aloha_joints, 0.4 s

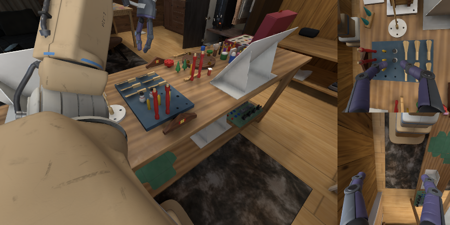R joints 143 19 -108 99 -83 45 76, 366 -177 211, 0 0 -100, 0 100 0, 126, tips 0 -74 146, 0 74 147. L joints 152 32 143 53 42 107 86, 313 572 255, -34 -13 -93, -3 99 -13, 28, tips 0 23 146, 0 -22 147. Torso joints 347. Base. Head 55 45. Camera 85 68 443, 40 58 -71, 82 -57 0
[2.661, 0.553, 2.495, 0.920, 0.733, 1.865, 1.507, 0.23, 0.000, 0.023, 0.146, 0.000, -0.022, 0.147, 2.504, 0.328, -1.877, 1.730, -1.453, 0.787, 1.323, 1.00, 0.000, -0.074, 0.146, 0.000, 0.074, 0.147, 0.347, 0.000, 0.000, 0.000, 0.961, 0.786]

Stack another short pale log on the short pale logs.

[2.662, 0.552, 2.495, 0.922, 0.733, 1.864, 1.508, 0.23, 0.000, 0.022, 0.146, 0.000, -0.022, 0.147, 2.505, 0.329, -1.877, 1.732, -1.453, 0.787, 1.323, 1.00, 0.000, -0.074, 0.146, 0.000, 0.074, 0.147, 0.347, 0.086, 0.005, -0.001, 0.960, 0.786]
